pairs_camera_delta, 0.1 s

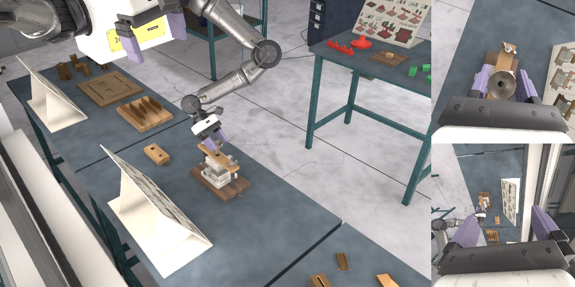R -109 -188 685, 19 78 60, -70 53 -47, 94. L 8 0 1355, 56 83 1, -69 47 -55, 47. Base. Camera 1016, -6 -79 -61

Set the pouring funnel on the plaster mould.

R: position x=+0 y=+0 z=+0 | L: position x=+1 y=+2 z=+2 rotation rx=+0.1 ry=+0.0 rz=+0.2 grip=-12 | base forward=+0 left=+0 turn_left=+0.0
